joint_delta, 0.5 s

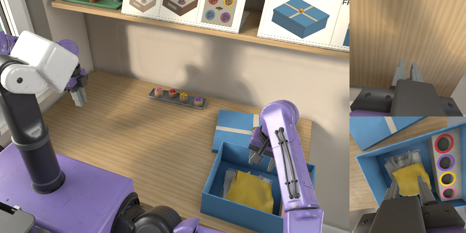R joints 138 90 65 113 -38 -125 72, 428 -418 151, 17 6 -98, -6 -100 -7, 46. L joints 156 23 9 98 -3 -71 -60, 512 283 112, 0 -9 -100, -100 -1 0, 16. Torso joints 566. Base. Camera -247 -410 841, 71 28 -64, 38 -93 1

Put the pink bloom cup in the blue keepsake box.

R503459500517469516547500 B500500500
